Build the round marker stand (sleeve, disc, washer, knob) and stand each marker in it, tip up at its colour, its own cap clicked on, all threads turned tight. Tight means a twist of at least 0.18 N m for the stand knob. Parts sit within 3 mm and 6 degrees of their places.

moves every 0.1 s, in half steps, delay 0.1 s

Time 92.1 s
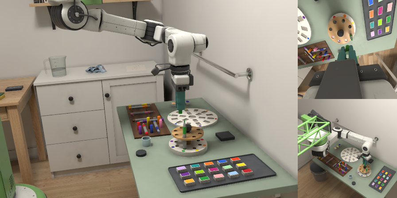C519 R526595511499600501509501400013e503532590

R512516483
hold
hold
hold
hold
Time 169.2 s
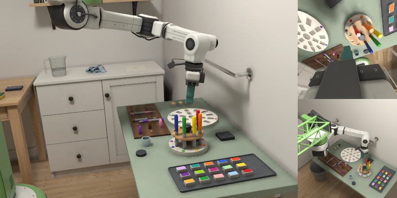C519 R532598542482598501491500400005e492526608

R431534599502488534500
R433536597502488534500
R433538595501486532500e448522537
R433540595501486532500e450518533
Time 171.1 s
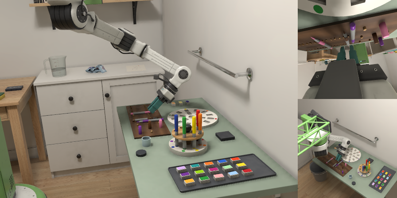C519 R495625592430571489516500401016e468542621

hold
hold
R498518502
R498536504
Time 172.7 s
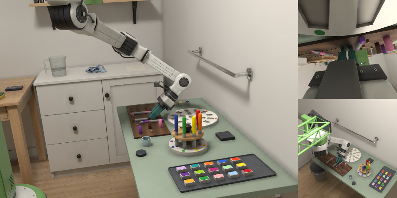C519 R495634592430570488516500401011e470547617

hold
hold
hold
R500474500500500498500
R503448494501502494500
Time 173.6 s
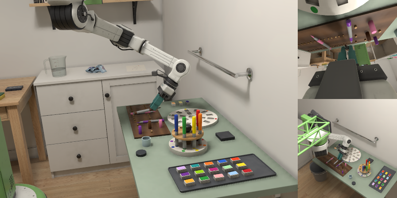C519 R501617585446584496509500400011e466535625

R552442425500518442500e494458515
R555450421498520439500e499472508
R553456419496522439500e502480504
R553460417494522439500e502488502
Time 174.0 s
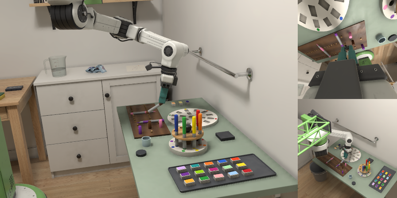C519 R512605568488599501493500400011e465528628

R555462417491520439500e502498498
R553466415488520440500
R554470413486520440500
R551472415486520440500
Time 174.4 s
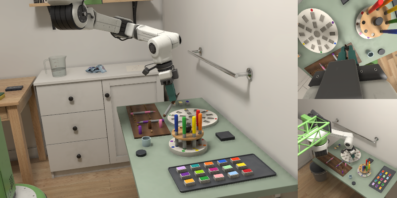C519 R524598550532594492478499402011e466530627

R549476417484520442500
R545486420483518448500
R532506441486514460500
R520520466491510475500e479544490
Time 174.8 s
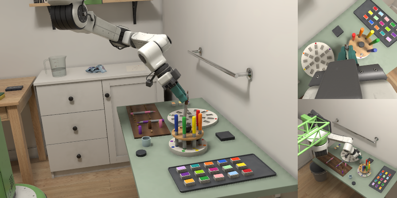C519 R534595534562575476465500406011e463542624

R508518485495504489500e488522495
hold
R500504502
hold
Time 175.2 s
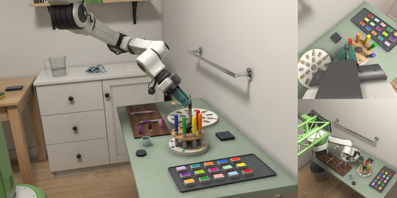C519 R535597532565571474463499407011e462545623

hold
R500500500
R500502500502500498500
R502508500
R502522500502500498500
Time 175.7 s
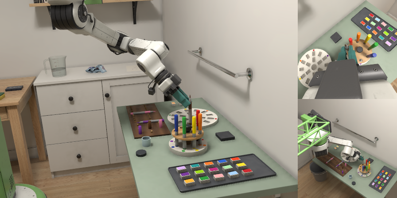C519 R535598532566571474463500407011e462546623

R502538500
R498550498
R500554500
R500550500
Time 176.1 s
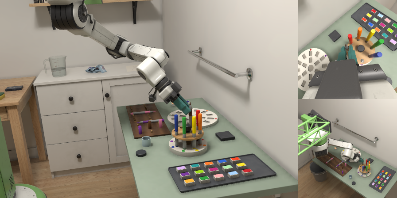C519 R535608532566570475463501407011e459551620

R500538500
R498522500
Re502498500
hold
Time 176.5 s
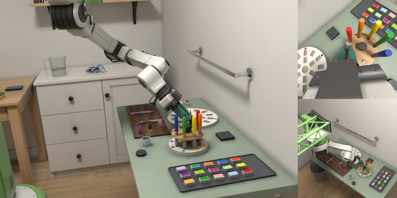C519 R535614532566570475463501407011e458554619

hold
R500500500500500500510
R500500500500500500508
hold
hold
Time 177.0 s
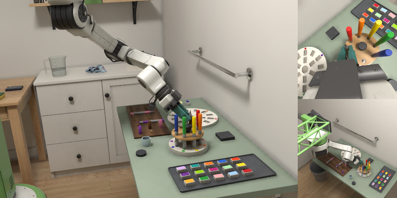C519 R535614532567570475463501407017e458554619

hold
hold
R500494500
R500472500
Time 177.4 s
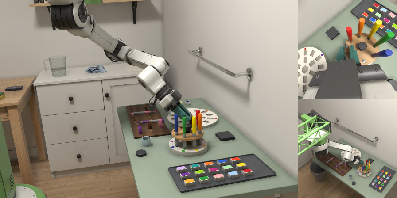C519 R535614532566570475463501407019e459553620

R496448502500498502500
R482440518503490510500
R464448536508480521504
R444480554509470533500e500476514
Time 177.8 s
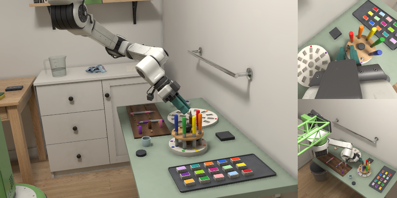C519 R531602536562576481470501404019e460548622

R426514569508460541500e489488511
R419532576507456547500
R415540575505456549500
R414548573499456548500
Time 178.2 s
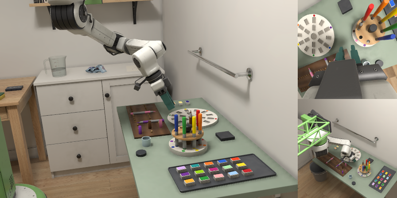C519 R514607551537593500500500400023e455547625

R416552569495456548500
R423552560493460544500
R436552549494466536500
R456550534493478523500
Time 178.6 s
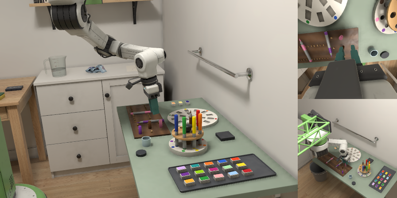C519 R498618564507600502529500404023e442550627

R474544519497488514500e478510500
R489526509499494506500
hold
R500500500
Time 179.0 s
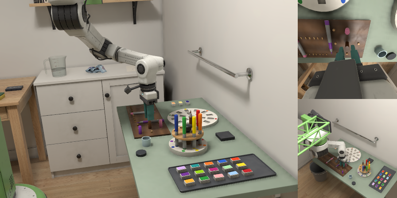C519 R495624567500600500535500406023e439552627

hold
R500502500
R500514500500500502500
R500528502
R500534500
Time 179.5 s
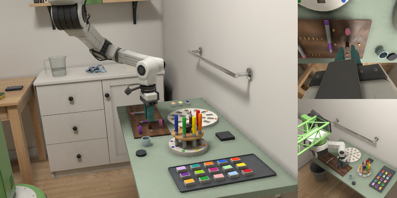C519 R495628567499600500535500406023e439553626

R500532500
R500518500
hold
hold
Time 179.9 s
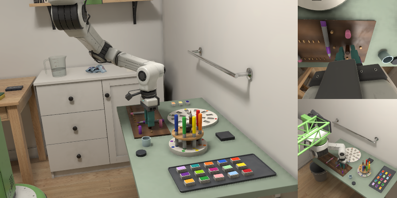C519 R495632567500600500535500406023e439555625

R500500498500500500477
hold
hold
hold
hold
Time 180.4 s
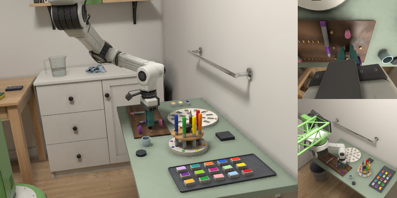C519 R495632567499600500535500406013e439555625

hold
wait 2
R502474498500504500500
R509450493498510500500
R527436477500530500500
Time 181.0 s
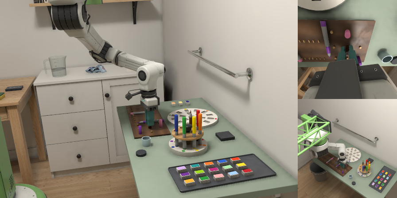C519 R495628566500600500533500406013e440553626

R544434461500548500500
R555436452500560500500e602454491
R558440450500564500500e602450485
R560444448500566500500e597454478
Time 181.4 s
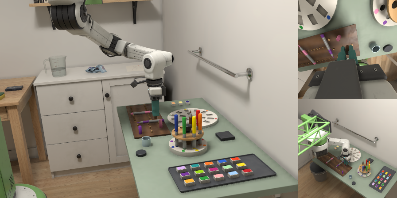C519 R505615558500600500497500400013e460543624

R560448448498566500500e590458471
R560450448500564500500e584458467
R560454448500564498500e578458462
R558458448500566498500e573460458
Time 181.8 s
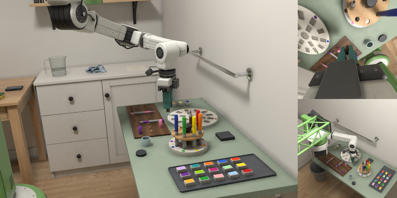C519 R518603547499600500450500414013e479534617

R558460450500566500500e567464455
R560466450500564500500e561468452
R555476452498560500500e553474453
R542496462498546500500
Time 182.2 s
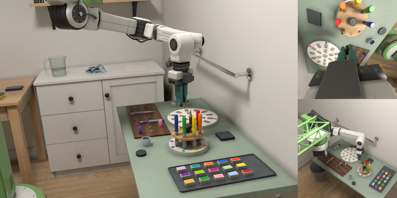C519 R531596536499600500415500447013e493527607

R527514477500530498500
R513514489500516498500
hold
hold
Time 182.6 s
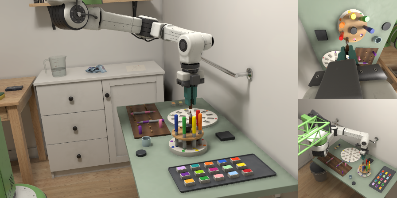C519 R536597532500600500406500465013e496527603

hold
R500504500
R500510500
R498524500500500498500
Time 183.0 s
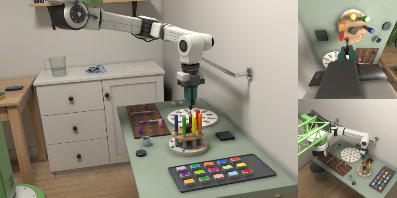C519 R536598532500600500406500465013e496528603

R498536500
R500536502
R500530502
R498522500
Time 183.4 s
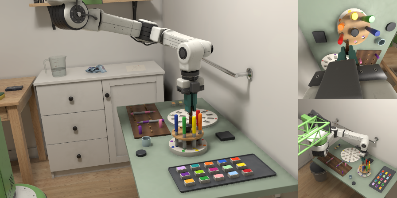C519 R536606532501600500406501465013e495532602

R498518498
R500514500
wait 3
R500502500
R500490500
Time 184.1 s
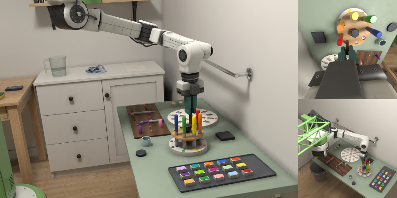C519 R536606532501600500406501465013e495533602

R500488500
hold
hold
hold
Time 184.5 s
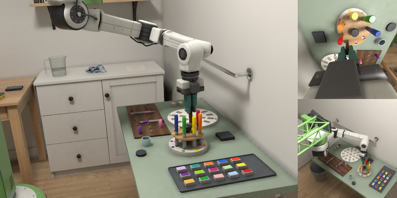C519 R536605532501600500406501465013e495532602

R500504500
R500508500500500500510e502498498
R500508500
hold
hold
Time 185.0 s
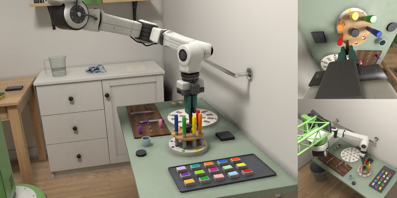C519 R536606532501600500406500465013e495532602

hold
hold
R498494500
R498472500
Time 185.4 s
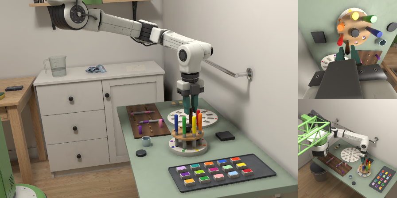C519 R536606532501600500406501465023e495532602

R497450506502498500500
R482456538510484505500
R462476574517466510493e478472536
R448496595521456512500e467480543
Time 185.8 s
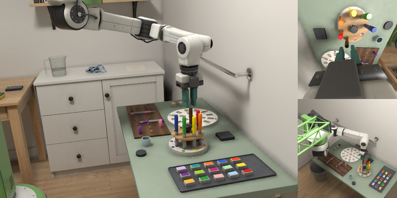C519 R533598537498600504410500457023e493527607

R443510602523454514500e459494544
R442520604522454518500e455502543
R443526602520452520500e453504541
R441528600518452520500e450510539
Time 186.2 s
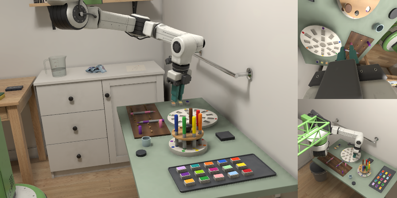C519 R521601559483597517430500429016e483526616

R441528600516454522500e448512537
R441528596514454524500e448512533
R441530596513454526500
R442532594511454525500
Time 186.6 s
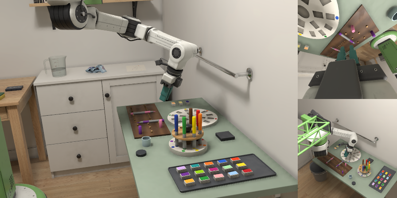C519 R508607581461590517459499409016e471529624

R444532593507454525500
R444534589505456527500
R446538587503458526500e461522512
R451540577502462522500e469522507
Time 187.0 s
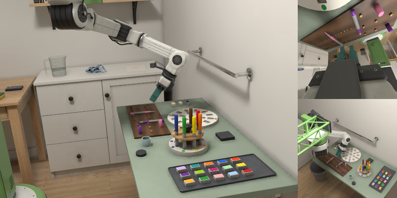C519 R496614600440580504492499400016e461535628

R459538566502466518500
R473538545500476514500
R483536528499486508500
R493520513500494504500
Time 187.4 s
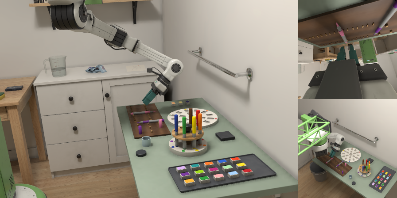C519 R488623613430571490514500401016e458540627

R498506504
hold
hold
hold
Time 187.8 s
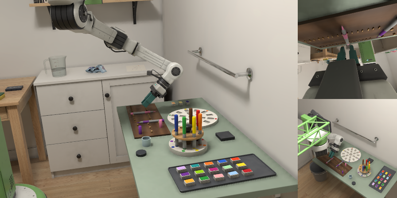C519 R487625614430570488516500401016e458541626

R500518500
R502536500
R502542498
R502536498502502498500
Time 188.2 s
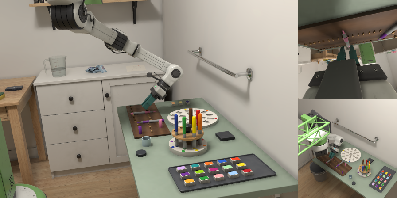C519 R488630614430570488516500401016e460545624

R500522500
hold
hold
R500498500500500500484
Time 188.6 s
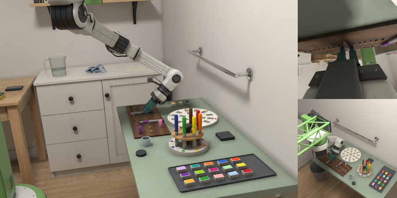C519 R488634614430571490515500401016e460546623

hold
hold
hold
hold
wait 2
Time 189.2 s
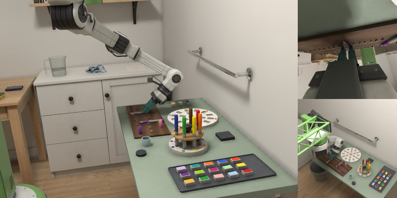C519 R488634614430571490515500401011e460546623

hold
R503478494500502496500
R508454485501508490500e483462524
R520444462501520476500e481450530
R533448439500532464500
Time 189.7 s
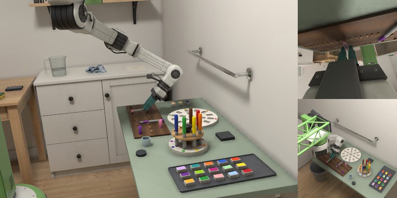C519 R490626610436577495508500400011e457540627

R540452426499538456500
R545456420495540451500
R545460414491540451500
R546464412487542452500e489480511
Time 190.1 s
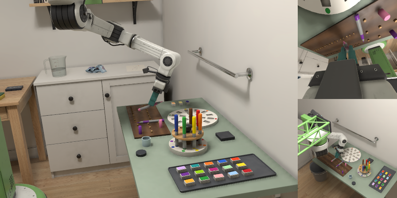C519 R499617593468594508478501402011e453533631

R546466410483542452500e489488507
R546466410479542453500e485500504
R546466408475542455500e482512502
R544468406472542459500e480522500
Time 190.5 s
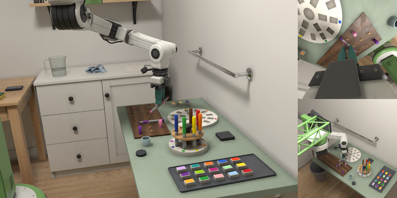C519 R510609574504600498449500414011e451532632

R542468406470542461500e478528498
R543470404466542462500e479536494
R541472404464542464500e481542490
R537474403461542468500e486548484
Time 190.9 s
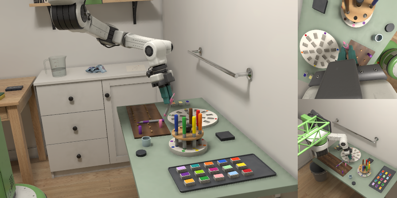C519 R519603553526592470424500435011e447539631

R534478405459540471500e490556479
R532486413460536476500e497562472
R523504434469528485500e499560470
R514520459479518492500e497550474
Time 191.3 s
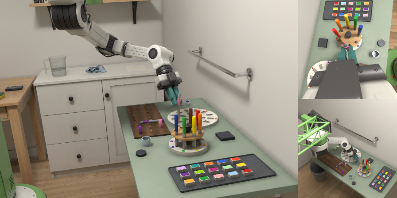C519 R526600535529574440410500457011e447551625

R506516481488508495500
R501506494
hold
hold
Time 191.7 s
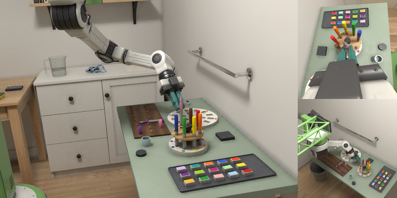C519 R526602533529571435408501460011e446555623

R500506500
R500514500
R498530500
R498546502
R500554500
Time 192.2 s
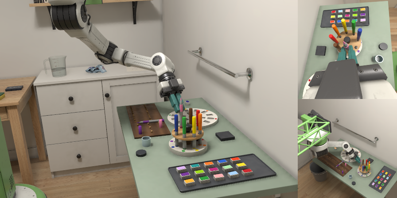C519 R526607533528571435408501460011e445558621

R500554500
R500544500
R500530500
R500514500
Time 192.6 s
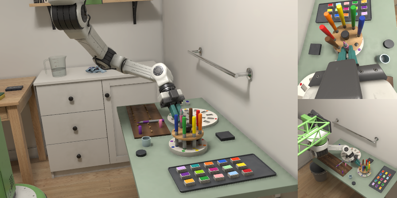C519 R526617533528571435408500460011e443563618

hold
hold
R498500502502500502510
R498500500502500502508
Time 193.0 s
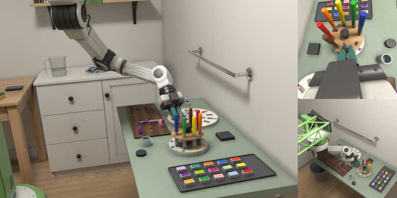C519 R526618533528570435408500460011e443563618

R500500500
R500500500
R500482500e505486509
R500452500e510472519
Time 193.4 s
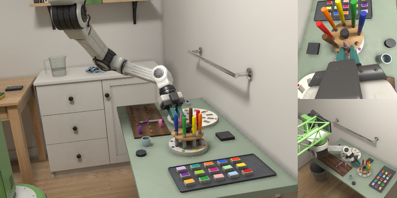C519 R526618533528571435408500460019e444562619

R497426508504494500500e511454529
R494414521512484505500
R484434538521472512504
R474476556530456519500
